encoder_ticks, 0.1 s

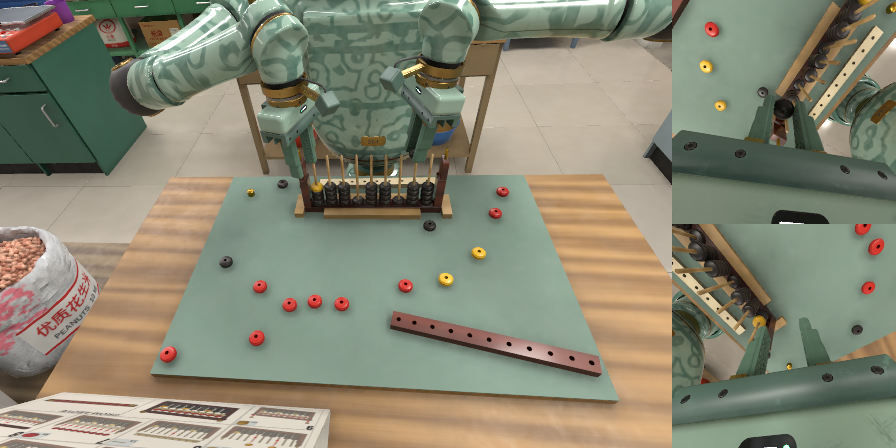R joints 86 35 -67 119 139 -134 66, 399 -119 181, 2 5 -100, 92 -39 0, 36. L joints 107 35 -90 125 126 -97 50, 373 75 186, 7 -16 -98, -94 -34 -1, 24. Torso joints 338. Base. Camera 902 6 563, -68 -11 -73, -8 99 -8
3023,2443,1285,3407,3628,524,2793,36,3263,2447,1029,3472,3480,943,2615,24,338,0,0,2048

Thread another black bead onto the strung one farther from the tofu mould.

2923,2508,1356,3388,3567,513,2670,36,3284,2402,1028,3502,3486,961,2682,0,339,0,0,2048
